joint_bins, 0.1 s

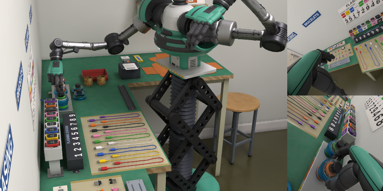R joints 39 32 -18 71 70 -84 -63, 547 -264 906, 0 0 -100, 37 93 -1, 59, tips 15 10 124, 24 83 126, 6 84 126, -10 40 66, -21 39 59. L joints 97 123 -49 119 111 -92 3, 236 476 1279, 0 0 -100, -100 0 0, 96, tips 15 12 123, 21 -106 124, 4 -106 125, -13 -107 122, -28 -104 102. Torso joints 328. Base. Camera 1032 1516 1634, -44 -81 -39, -88 48 0

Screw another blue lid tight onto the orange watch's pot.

128 128 128 128 128 128 128 105 128 128 128 128 128 128 128 128 128 128 128 128 128 128 128 128 128 128 128 128 128 128 255 128 128 128 128 128 128 128 128 128 128 128 128 128 128 128 128 128 128 128
